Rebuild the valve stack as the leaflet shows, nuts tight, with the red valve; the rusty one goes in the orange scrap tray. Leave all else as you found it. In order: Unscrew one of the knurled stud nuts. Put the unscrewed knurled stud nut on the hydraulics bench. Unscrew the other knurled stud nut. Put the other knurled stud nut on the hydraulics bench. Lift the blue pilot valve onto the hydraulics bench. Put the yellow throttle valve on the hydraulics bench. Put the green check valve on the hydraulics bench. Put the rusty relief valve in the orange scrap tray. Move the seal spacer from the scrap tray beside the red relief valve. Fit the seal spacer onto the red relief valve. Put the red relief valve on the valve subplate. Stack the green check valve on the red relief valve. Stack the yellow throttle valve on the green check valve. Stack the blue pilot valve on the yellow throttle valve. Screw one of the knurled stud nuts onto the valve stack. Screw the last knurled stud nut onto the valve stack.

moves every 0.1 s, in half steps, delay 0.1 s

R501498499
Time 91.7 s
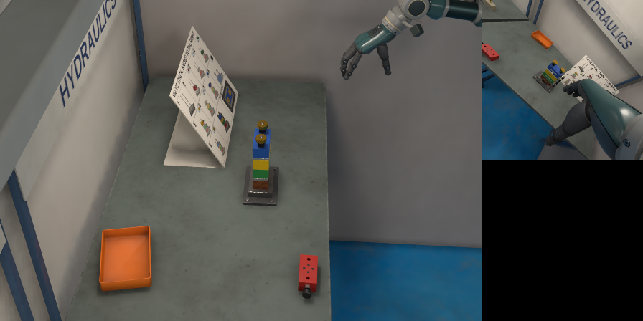C539 R584744640500600499401500489096t515488623i521606624m504606625r487607622l472604602e689711643

R500492497
R501478496e499484501
R501464496e500464500
R503454497e500454500
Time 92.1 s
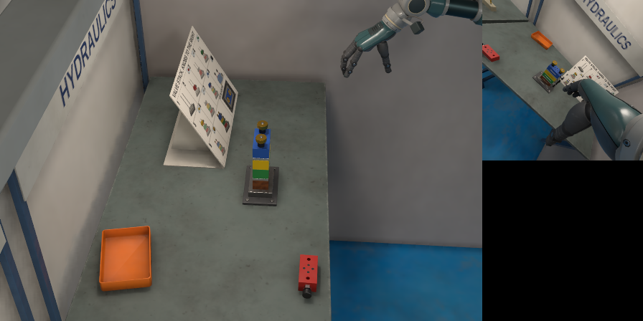C539 R584741640500600499401500489096t515488623i521606624m504606625r487607622l472604602e689710643

R503458497e500458500
R501468499e499466501
hold
R500496497
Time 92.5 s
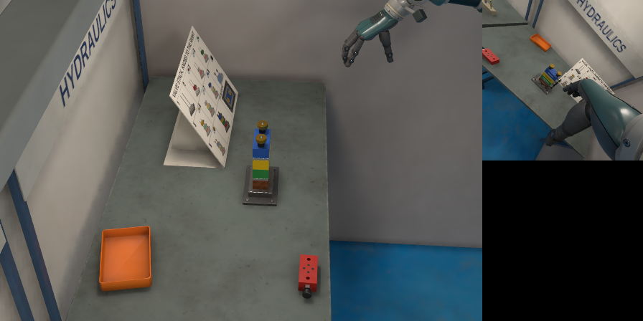C539 R585733640500600499401500489096t515488623i521606624m504606625r487607622l472604602e689701643

hold
hold
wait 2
B502496498
B505490496
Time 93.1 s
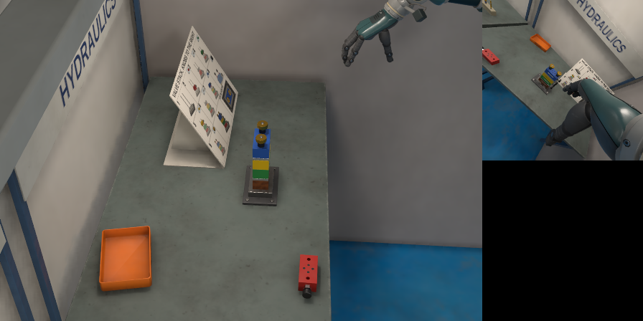C539 R585733640500600499401500489096t515488623i521606624m504606625r487607622l472604602e689701643

B508482492
B511476490
B514470487
B517466485
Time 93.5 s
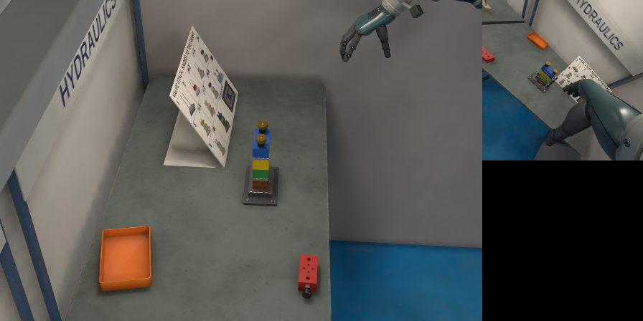C539 R584733648500600499400500491096t515488623i521606624m504606625r487607622l472604602e688701649

B519461483
B520458482
B521455481
B522453480
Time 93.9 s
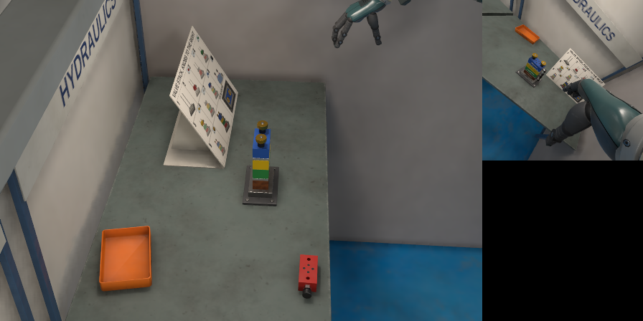C539 R580733667500600499400500495096t515488623i521606624m504606625r487607622l472604602e685701663

B522452479
B522452479
B521454480
B521456481
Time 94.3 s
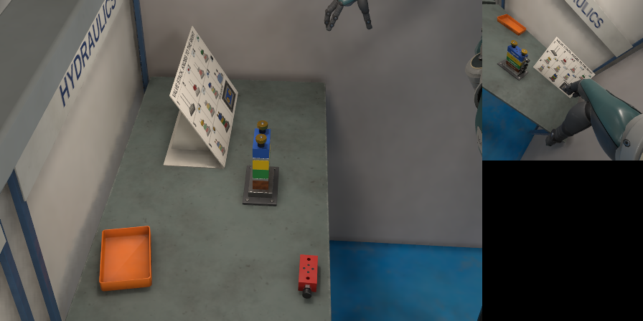C539 R578733692500600499400500501096t515488623i521606624m504606625r487607622l472604602e682701682

B519459483
B518463484
B515468486
B513473488
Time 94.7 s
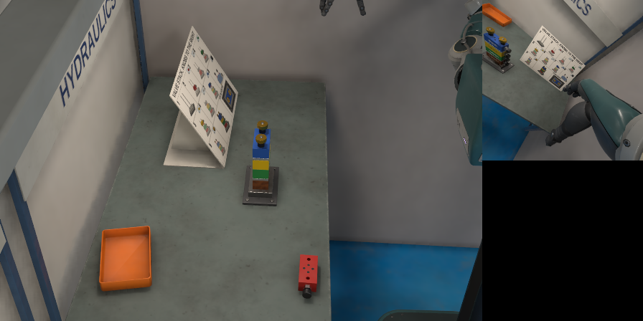C539 R577733715500600499400500507096t515488623i521606624m504606625r487607622l472604602e680701701

B510479491
B507486494
B504492497
hold
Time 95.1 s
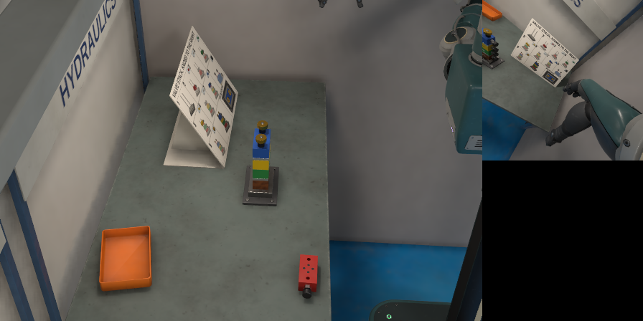C539 R577733726500600499400500509096t515488623i521606624m504606625r487607622l472604602e680701707

hold
hold
hold
hold
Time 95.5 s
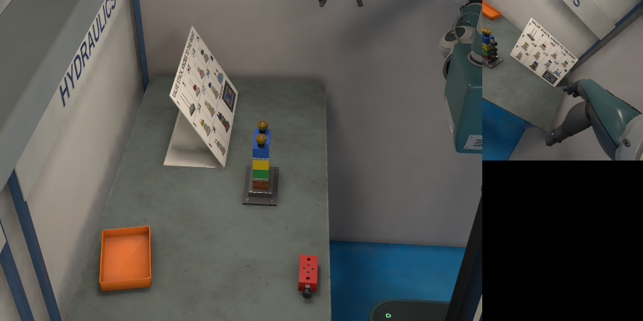C539 R577733725500600499400500509096t515488623i521606624m504606625r487607622l472604602e680701707

hold
R498502496
R494506492499500499500
R489514488494502498500e485516511
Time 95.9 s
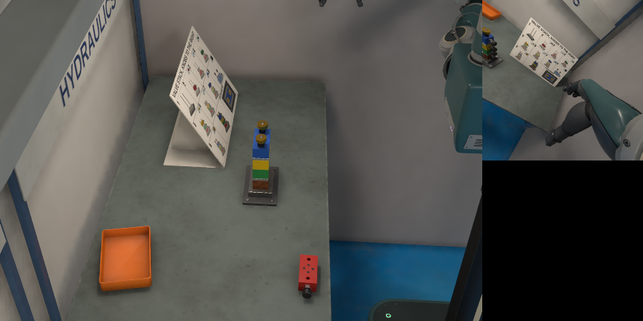C539 R577733726500600499400500509096t515488623i521606624m504606625r487607622l472604602e680701707

R479522484490504496500e477526517
R470530479488504495500e467534522
R464538471485504492500e458536524
R457542464485506490500e448542526
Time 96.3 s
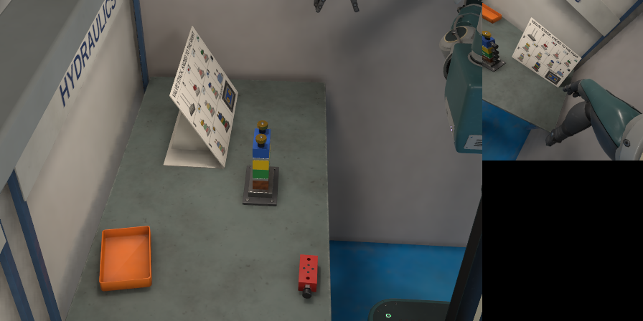C539 R572739722503600492401504511096t515488623i521606624m504606625r487607622l472604602e673707712

R451544456485506490500e438544525
R443544447485506490500e428548524
R435546437485508487500e416550522
R430544428486508485500e408548517
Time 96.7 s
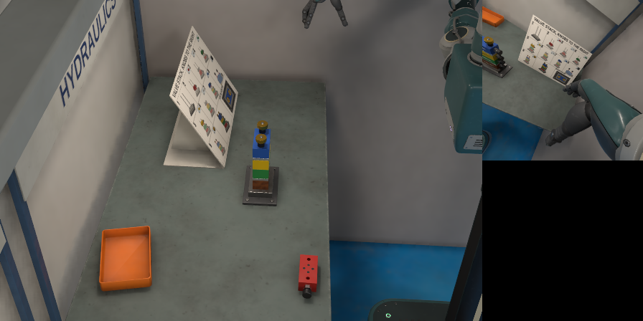C539 R563747714509598482402512514096t515488623i521606624m504606625r487607622l472604602e664714716

R426542418489508485500e399546509
R424534408492508485500e390544504
R422528401496508486500e385538494
R424522396501508487500e384528486
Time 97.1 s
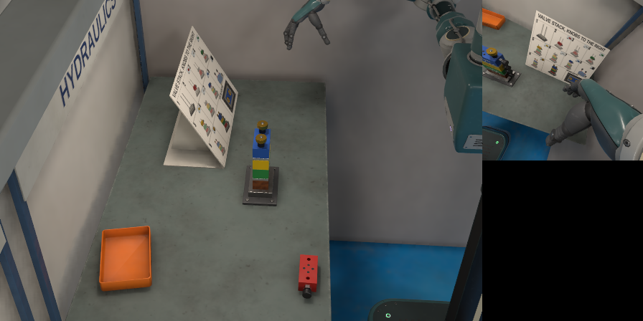C539 R548755698518595473405524518096t515488623i521606624m504606625r487607622l472604602e643724718

R427516390505510488500e382520476
R429508384511510491500e380514466
R435502381514510493500
R439496379515510498500
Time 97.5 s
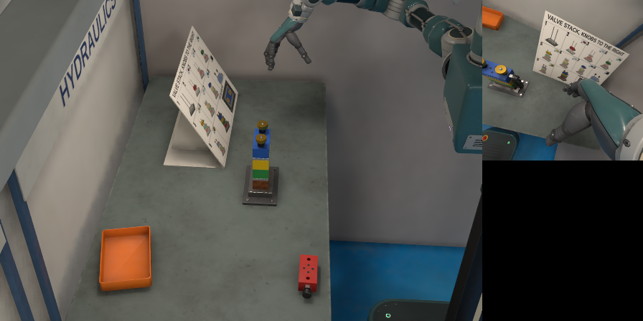C539 R530759674525594475409531526096t515488623i521606624m504606625r487607622l472604602e611729711

R445490382516510503500
R452484383517512507500e401486437
R459476386518512510500
R466472393516512512500
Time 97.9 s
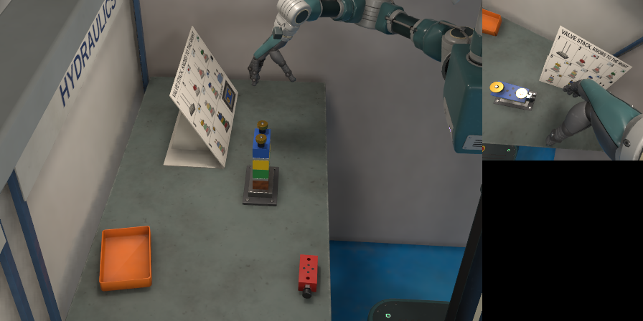C539 R520757653523596483411527535096t515488623i521606624m504606625r487607622l472604602e595728702

R472472398515510513500
R479474406514510515500
R485474415512508516500e450480442
R490474427511508515500e460474446
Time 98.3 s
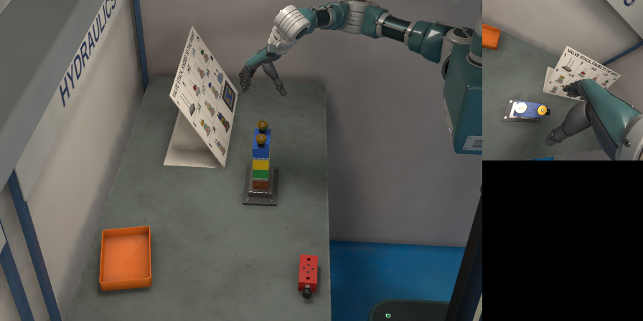C539 R513751631512599494412513546096t515488623i521606624m504606625r487607622l472604602e577723685

R493476438508506515500
R497482449506504511500
R499486462505504510500
R498490475
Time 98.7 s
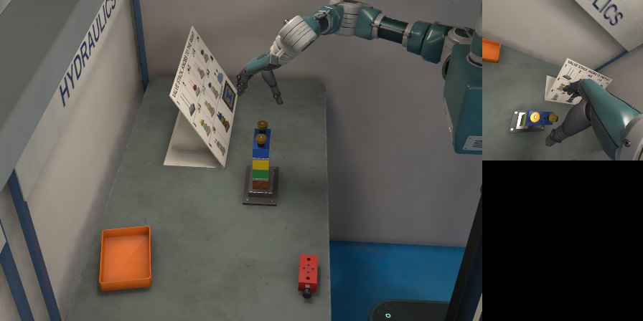C539 R511747620503600498413503550096t515488623i521606624m504606625r487607622l472604602e573720678

R501496487
R502498494
hold
hold
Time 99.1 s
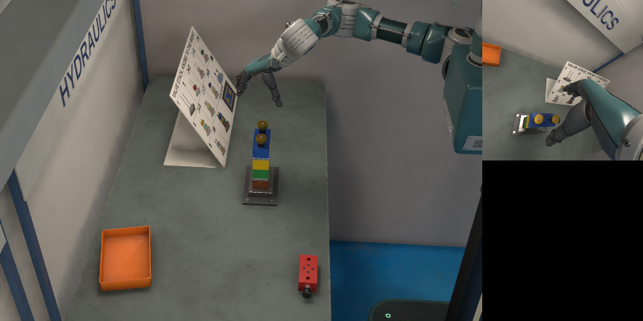C539 R510746617501600500414501551096t515488623i521606624m504606625r487607622l472604602e571720675

R503500497501500501500
hold
hold
Rr500498500
Ri501500500m501500500r500475500l501490505
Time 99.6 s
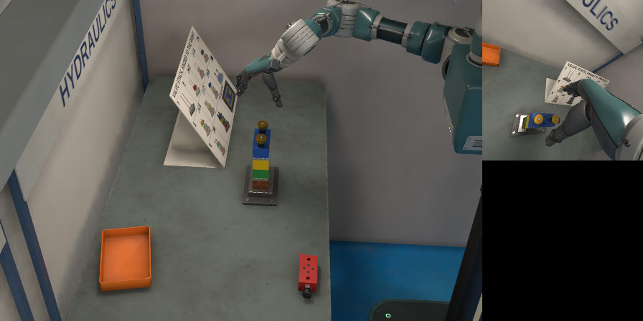C539 R510746617500600500414500551096t515488623i521606624m504606625r487607622l472604602e571720675

Ri502500500m502500500r501445484l504460505
Ri502500500r502442458l507438483
Rr502464447l506450456
Rr501489464l503478457
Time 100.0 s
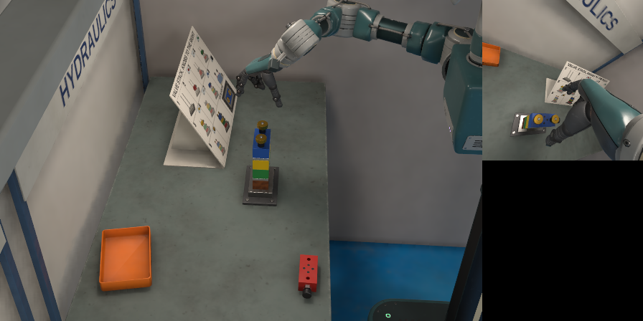C539 R510746617500600500414500551096t515488623i523605624m506606625r489544591l478548597e571720675

Rr501499486l500499478
Rr500501497l500500494
R503506497t500503501i500494501m500497500r500500498l500500496
R504534496500504500500t500509501i500488501m500491500e503498505
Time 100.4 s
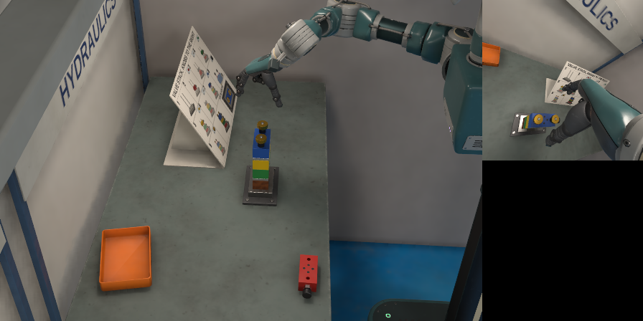C539 R510746617500600500414500551096t515488623i523605624m506606625r490541567l478538563e571720675

R507570493500508500500t500512501i501486501m500488500e503506505
R509596492501510501500t500512500i501488500m500488500
R508610491500510500500t500511500i500489500m500488500
R507602493500508500500t500512500i500489500m500488500
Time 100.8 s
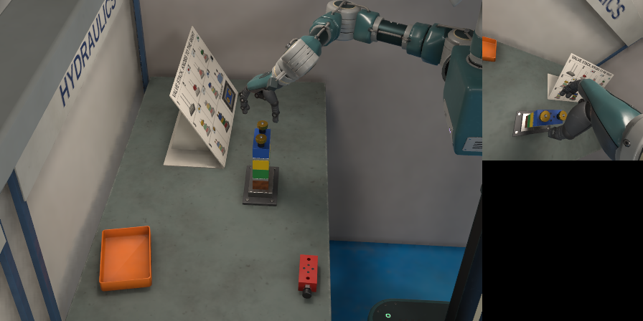C539 R511761616500600501417499555073t515502624i524588626m506592625r490540566l478539560e572722676

R504586496t500514500i500490500m500488500
R504562498i500495500m500494500e503526500
R503542497t500503500i500497500m501495500
R503520497t500498500m501499500
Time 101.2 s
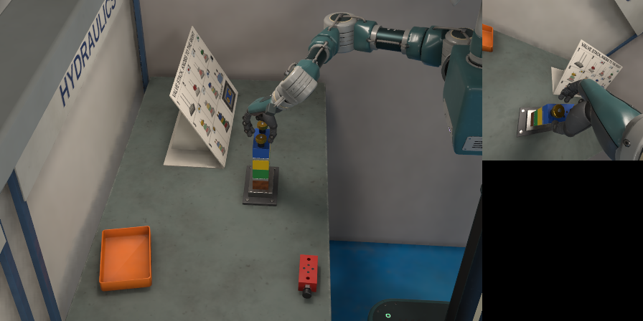C539 R512778616500600500418500558047t515516624i524577626m506579625r490540566l478539560e572732675

Rt500508499i499494499m500495499r500500499l501501498
R501498499t500502500i500499500m500498500r500500501l501500500
Rt500507499i500497499m500496499r500501500l500500499
Rt500498500i500503500m500501500r500500501l500500501
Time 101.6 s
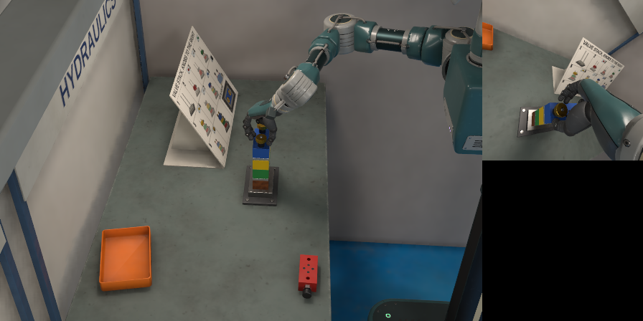C539 R511779616500600500418500557040t515520624i524574625m506576625r490540566l479539559e572732675

hold
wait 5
R504498496
hold
hold
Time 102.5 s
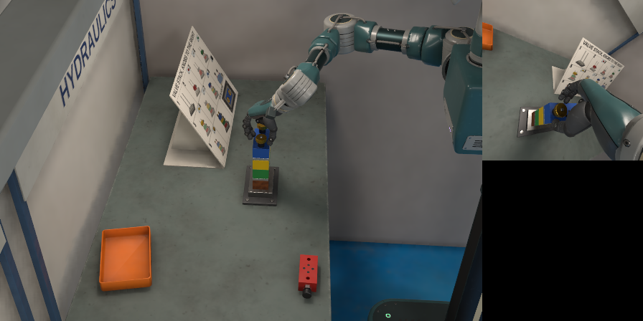C539 R512779616500600500418500558044t515518624i523576625m506577625r490540566l479539560e572732675

hold
R504500496t500503500i500497500m500497500
Rt500504500i500496500m500496500
Rt500504500i500496500m500496500
Rt500504500i500496500m500496500
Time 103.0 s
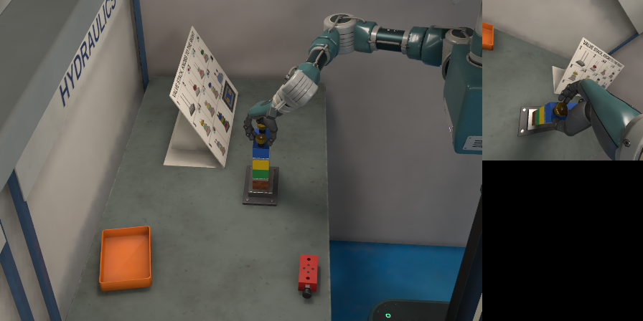C539 R512779615500600500418500558038t515521624i523573625m506574625r490540566l479539560e572732675

Ri500496500m500496500
Rt500503500i500496500m500496500
Rt500503500i500496500m500496500
Rt500503500i500496500m500496500
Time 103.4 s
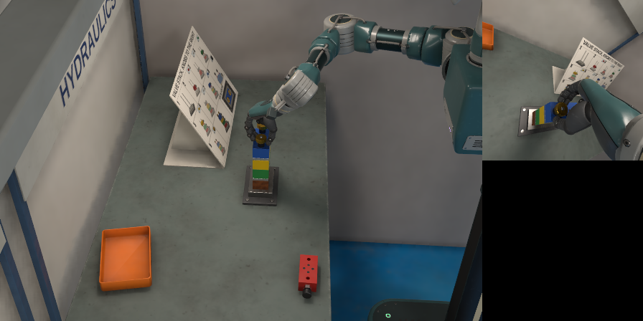C539 R512779615500600500418500557029t515525624i523568625m506569625r490540566l479539560e572732675

Rt500503500i500496500m500501500
Rt500503500i500501500
Rt500503500i500501500
R503498497500496500500t500504499i500497499m500497499l500500499
R503498497500472500500t501513497i499490498m500492498r500500497l501500497
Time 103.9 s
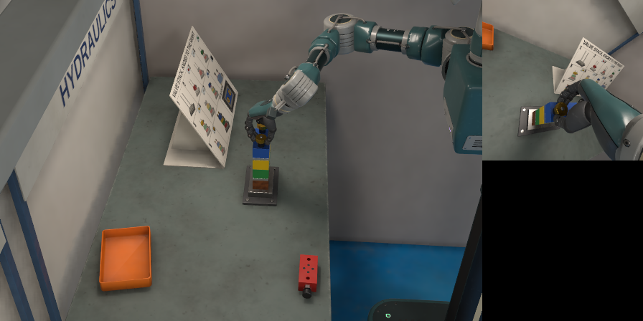C539 R512779615500600500418500557026t516528624i523568625m506570625r490540566l479539560e572732675

R501498499500444500500t501517495i499488497m500490497
R504498498499430501500t502520493i498488496m499490496r500500497l501501497
R504498498499426501500t502524491i498487496m499489496r500500497l501500497e539492556
R503498497500426500500t502528489i498485495m499487495r500500497l501500498
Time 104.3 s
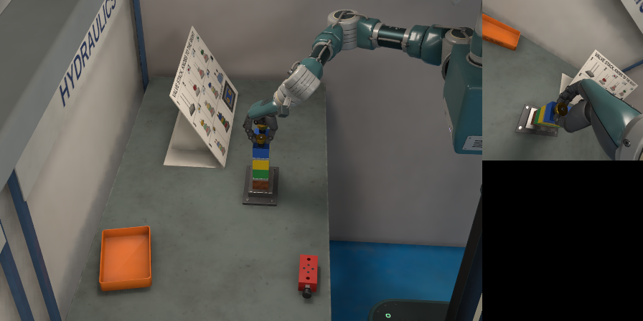C539 R512779615500600500404500529021t516530624i524565625m506567625r490540563l479539557e576732682

R501498499500426500500t502531487i498483494m500485494r500500497l500500498
R501498499499426501500t502534484i498481493m500484493r500500497l500500498
R501498499499430501500t502536483i497480493m500483493l500500498
R500498497499454501500r500501497l500501498
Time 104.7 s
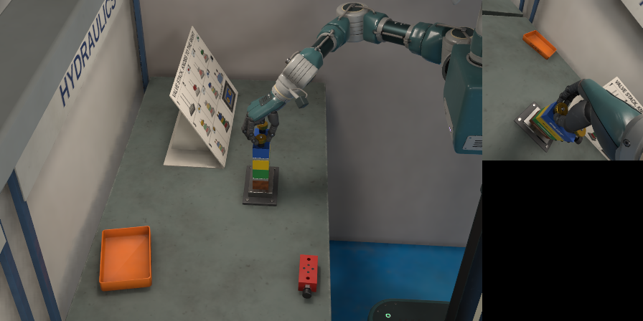C539 R512779615500600501403500478020t517530624i524564625m506566624r490540560l479540554e583731691

hold
hold
Rt502537482r500501499l500501499
Rt501529488i498486495m500488495
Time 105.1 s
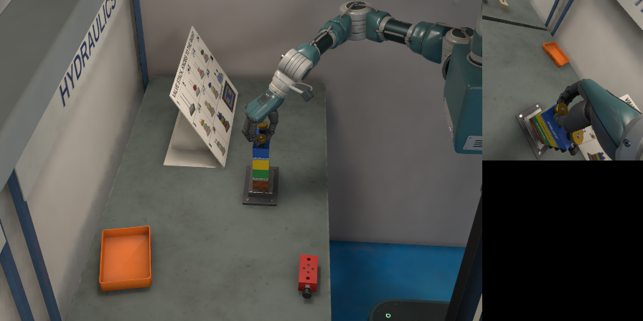C539 R512779615499600500409499458020t516530624i523564625m506566624r490541557l478541551e585731693

R500498497t500510497i499495498m500496498
R500496497t500499500i500501500m500501500r500499501l500499501
Rt500499500i500501500
Rt500499500i500502500m500502500
Rt500499500i500502500m500503500
R504498504t500495499i500506500m500506500r500500501l501500501
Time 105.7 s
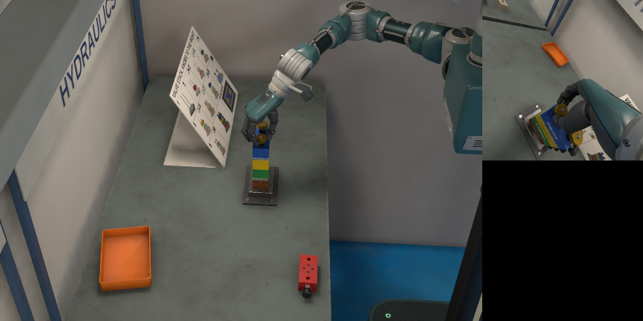C539 R512779615499600500409499458025t516526624i523565625m506567625r490540558l478540552e585731693

R509500532t499490499i500510500m500510500r500500503l501499502e521492521
R516500554t499491500m500507501r500499504l501499505
R526500525t499496500m500503500r499501505
R534500471i500499500r500500504l500500503
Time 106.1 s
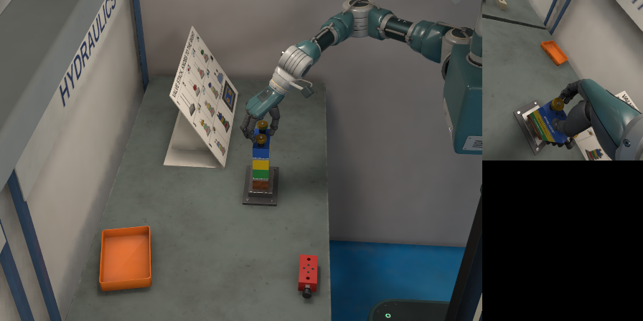C539 R513779621499600500409499459045t515518624i523578625m506577625r491540560l479539555e589730696

R540502434501498499500t500501500i501496500m500499500r500501503l500500502
R538502421i502490500r500500502l500500502
R496502432i501489500r500500502
R444502458i500497500m501490499
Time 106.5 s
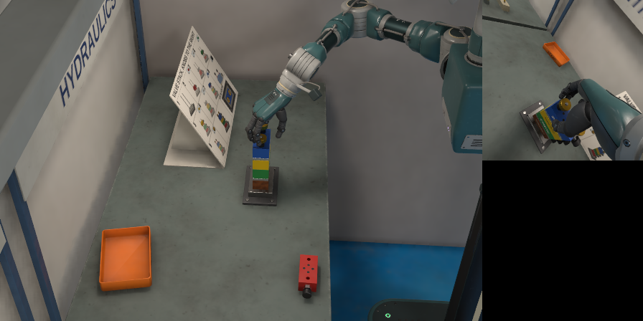C539 R519779611499600500409499458046t515517624i524576626m506580626r490540565l479539559e584731692

R428500497i500501500m501498500e473496471
R449500530
R469498544m500501500
R479498548t494502500
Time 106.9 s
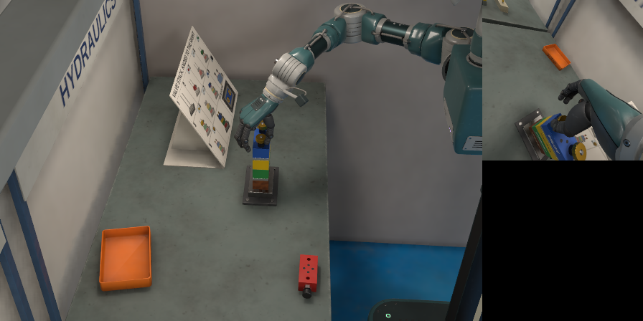C539 R507779611500600500409500458046t524515624i524576626m507576625r490540566l479539559e581730689

R515498561t490503500
R552498568t484509500
R568500520t490509499
R556498464t498502500
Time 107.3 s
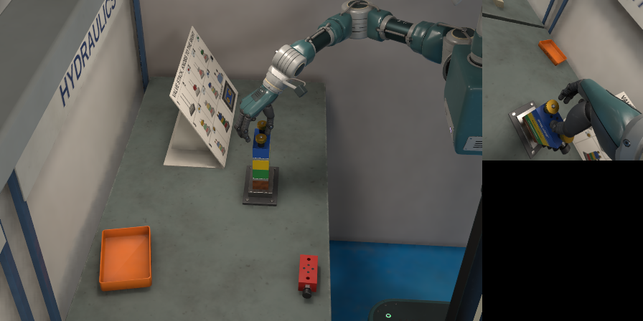C539 R512779624500600500409500459044t515517624i524576626m506576625r490540566l479539559e590731698

R544498426e479498481
R539498414t503499500i502493499
R497500428i502488499
R445500457i500497500m501491499
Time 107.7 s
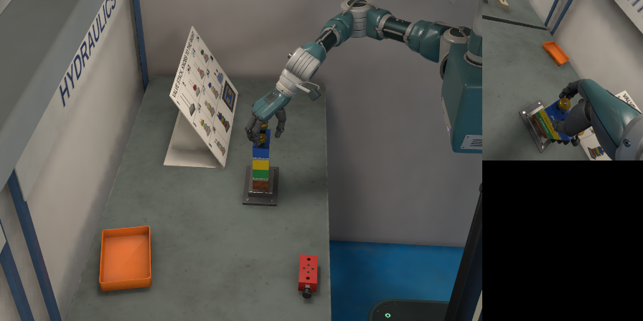C539 R518779614499600500409499459048t514518624i523578625m505584626r490540566l479539559e586730694

R429500499m500498500
R451502531i500501500
R469500544i500501500m500501500
R479498548t494501500
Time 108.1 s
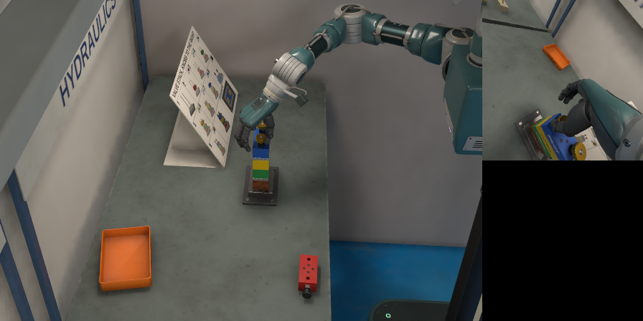C539 R508779610500600500409500458045t520516624i524575625m506576625r490540566l479539559e581731688

R515498561t490503500e538492542
R552498568t484508500
R566500521t490508499
R554498463t498502500
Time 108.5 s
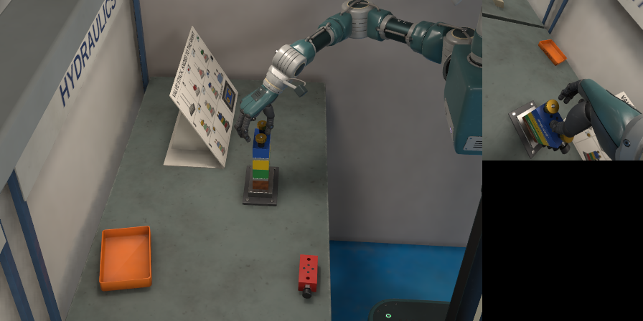C539 R510779622500600500409500459046t516516624i524576625m506576625r490540566l479539559e588730696

R544498426
R539498414t503499501i502494500
R497500428i502488499
R445498457i501496500m501491499e455496452
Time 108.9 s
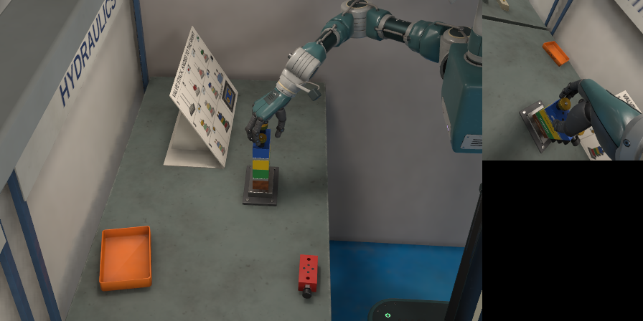C539 R518779614499600500409499459049t514518624i523579626m505584626r490540566l479539559e586731694

R429500499i501500500m500498500
R449500530i500501500
R469500544
R479498548t494502499
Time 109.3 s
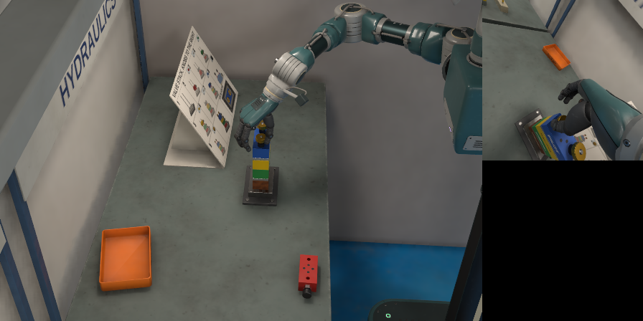C539 R507779611500600500409500458046t523515625i524576625m506576625r490540566l479539559e581730689

R515498561t490504499i500501500
R552498565t488510499
R568500517t493508499
R556498461t498502500
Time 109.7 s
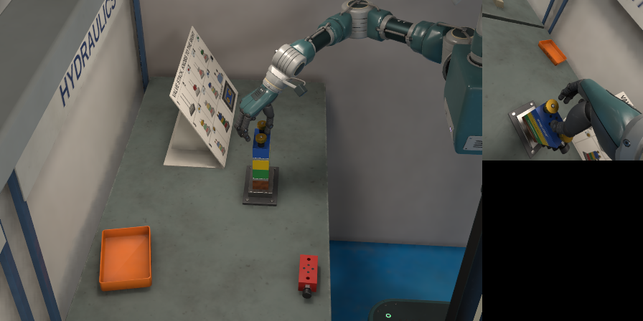C539 R510779622500600500409500459045t516516624i524576625m506576625r490540566l479539559e588730696

R542498428i500499500
R539498417t502499500i501492500e473496476
R497500431t501499500i501489500
R445500457i500497500m501491498
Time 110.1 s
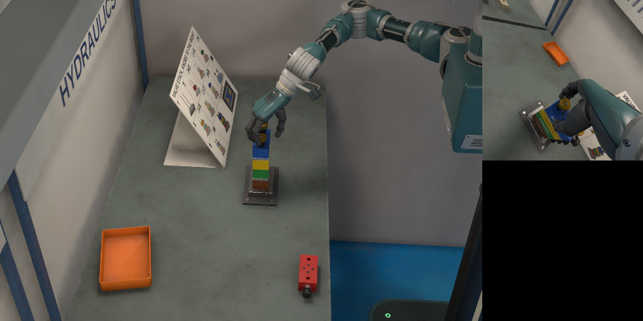C539 R518779614499600500409499459048t514518624i523578625m505584626r490540566l479539559e586730694

R428500497i501500500m500498499
R449500530i500501500
R469498544i500501500
R479498548m500501501
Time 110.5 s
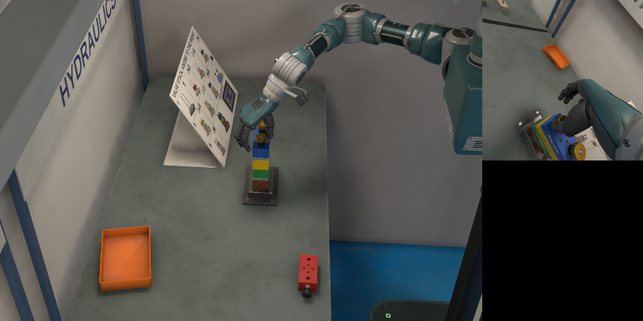C539 R507779611500600500409500458046t523515624i524576625m506576625r490540566l479539559e581731689

R515498561t490504500
R552498568t487509500
R568500520t491508499
R556498464t497502500e504496504
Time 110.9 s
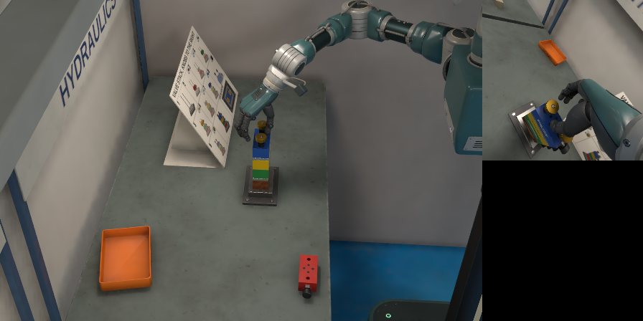C539 R512779624500600500409500459045t516517624i524576625m506577626r490540566l479539559e590731698

R544498426t501500500e479496481
R544498417i502493500
R539500444i502488499m501496499
R521500479i500497500m502490498
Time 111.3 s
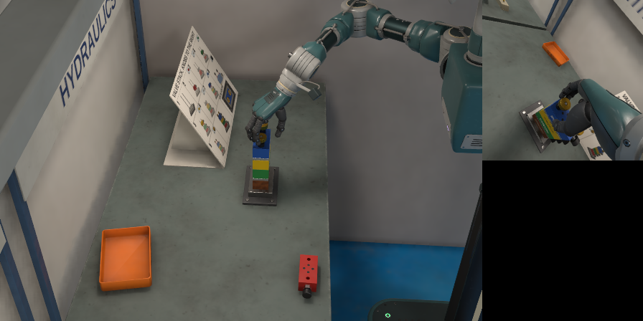C539 R518778614499600500409499459049t515518624i523578626m505585627r490540566l479539559e586730695

Rm500497499
Ri500501500
Rm500501500
hold
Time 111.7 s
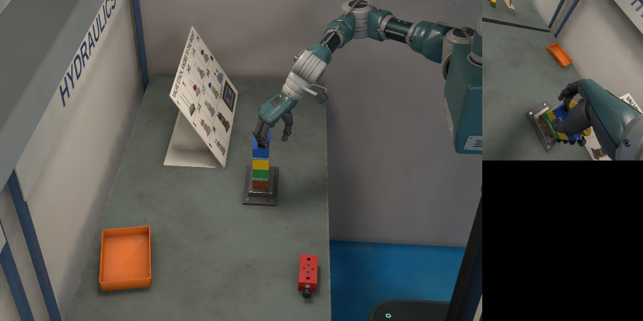C539 R521778612500600500409500458043t515518624i524576625m506576625r490540566l479539559e586730694

R504498493
R502498494
hold
hold
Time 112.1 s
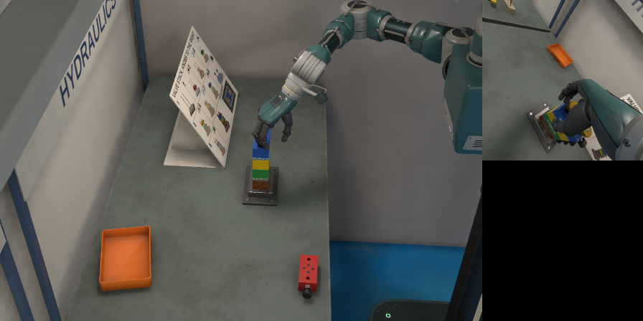C539 R521778611499600500409500458044t515518624i524576625m506576625r490540566l479539559e586730694

hold
R461500481
R422500474
R423500493
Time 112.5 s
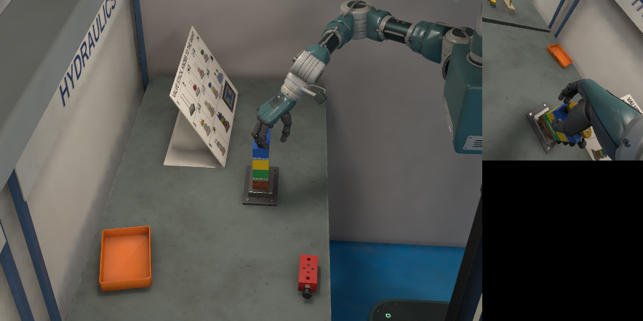C539 R518778610499600500409500458044t515518624i524576625m506576625r490540566l479539559e584731692

R453498526
R473496546
R481496552t494501500
R515498564t489501500e536494540
